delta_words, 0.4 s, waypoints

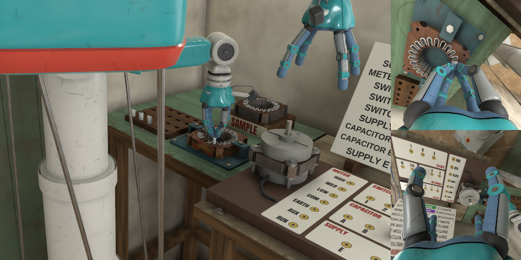R 231 212 780, 0 100 0, -28 0 96, 126, tips 0 -73 123, 72 0 123, 0 72 123, -72 0 123. L 77 463 1065, 1 100 0, 53 -1 -85, 4, tips 0 9 125, 6 0 125, 0 -9 125, -6 0 125. Base. Camera 534, 2 40 92, 100 -6 0

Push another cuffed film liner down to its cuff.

R right 0 tipaway 0 L left 2 down 12 tipaway 0 close 4t500494496i491500495m500509495r509500495 B500500500
